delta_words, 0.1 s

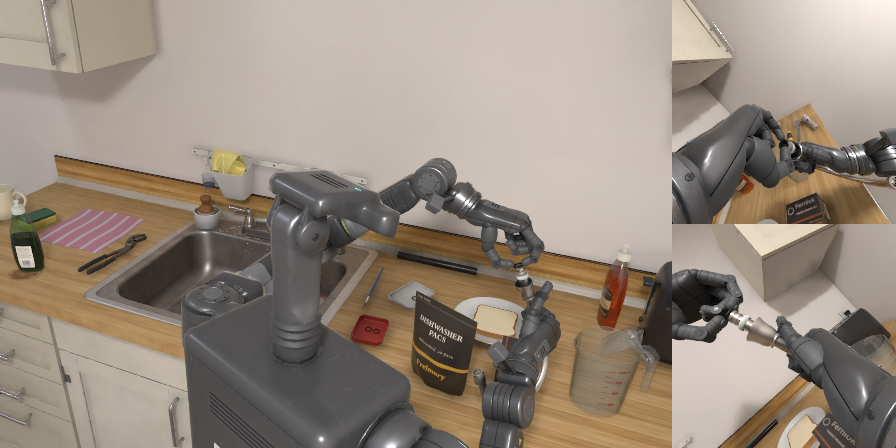R 371 634 961, -12 -11 99, 90 -44 6, 0, tips 64 96 78, 23 43 57, 5 42 52, -12 41 47, -28 39 50. L 341 539 919, 34 90 -28, -85 43 31, 3, tips 17 -34 106, 18 -61 107, 7 -43 71, -10 -41 63, -21 -39 57. Base. Camera 865, 1 45 90, 100 -2 0

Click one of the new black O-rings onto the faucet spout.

R right 0 tipaway 0t500499501i500502499m500503500r500502499l500501499 L right 2 down 1 near 1 close 1t500499500i500500500m500500500r500500500l500500500 B500500500
